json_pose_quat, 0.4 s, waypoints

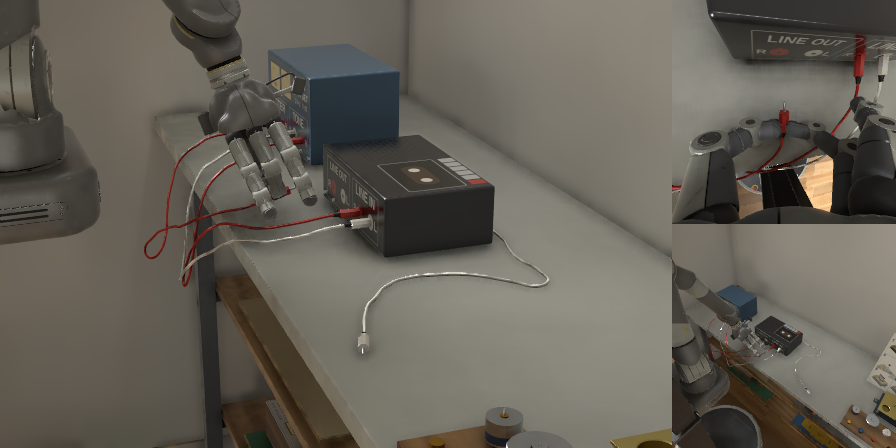R 436 49 33, 28 -27 -92, -14 -96 24, 4, tips 0 -15 157, 30 95 176, 0 12 160, -30 108 170. Base. Camera -21 -1443 571, 32 88 -35, 94 -35 -1
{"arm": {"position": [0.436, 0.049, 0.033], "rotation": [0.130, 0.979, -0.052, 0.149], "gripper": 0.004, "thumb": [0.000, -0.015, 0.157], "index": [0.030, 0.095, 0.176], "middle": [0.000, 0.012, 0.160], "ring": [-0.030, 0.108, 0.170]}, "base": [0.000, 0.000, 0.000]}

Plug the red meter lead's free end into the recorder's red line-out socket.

{"arm": {"position": [0.437, 0.048, 0.032], "rotation": [0.133, 0.978, -0.052, 0.150], "gripper": 0.000, "thumb": [0.000, -0.006, 0.152], "middle": [0.000, -0.002, 0.152], "ring": [-0.030, 0.107, 0.171]}}
